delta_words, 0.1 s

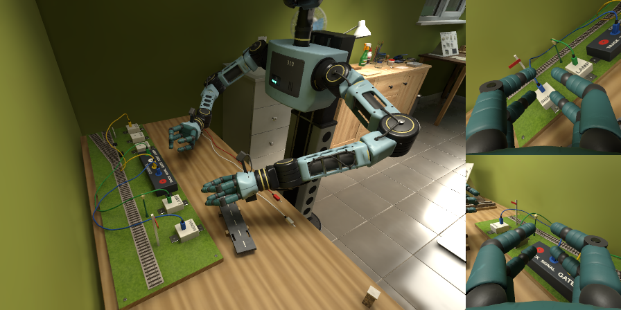R -189 455 763, -35 2 -94, -93 -14 34, 18, tips 19 -17 131, 19 17 131, -19 17 131, -19 -17 131. L -51 465 513, -95 29 -9, 4 41 91, 18, tips 19 17 131, 19 -17 131, -19 -17 131, -19 17 131. Base. Camera 605, 2 55 84, 100 -3 0

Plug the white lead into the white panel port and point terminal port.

R right 12 up 12 away 57 tipaway 9 ccw 18 tipleft 5 open 1i500500500m500500501r500500500 L right 40 up 14 away 10 tipnear 7 cw 14 tipright 10 open 1i500500500m500500500r500501501 B500500500
